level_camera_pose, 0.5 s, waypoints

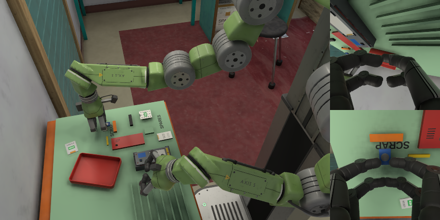R -258 809 674, 6 100 1, 22 0 -98, 11, tips 18 -13 132, 18 15 132, -18 5 129, -18 -5 129. L -70 759 433, -55 76 35, -22 27 -94, 0, tips 0 0 147, 18 -11 108, -18 -11 109, -18 11 109. Base. Camera 1664, -1 73 68, 100 2 0
R435702419506600501522500402011t500500500i500500500m500500500r500500500 L483690358445576535478527406000t500500500i500500500m500500500r500500500 B500500500

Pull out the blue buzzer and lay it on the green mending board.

R436703418506600501522500402000t500514490i500478485m500482488r500518487 L482690358445576535478527406001
